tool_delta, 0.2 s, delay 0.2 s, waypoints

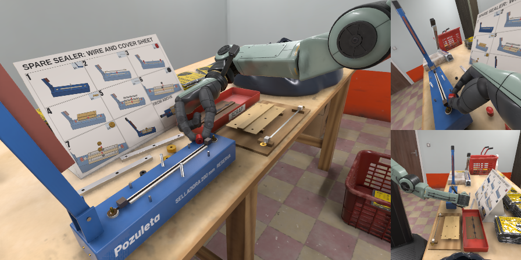R -18 276 487, 8 58 -81, -100 0 -9, 2, tips 21 39 149, 22 70 149, 8 52 85, -13 48 75. Base. Camera 352, -4 48 88, 100 9 0

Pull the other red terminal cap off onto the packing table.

R500501500500500500498t501518494i502485494m500500493r500501496 B500500500
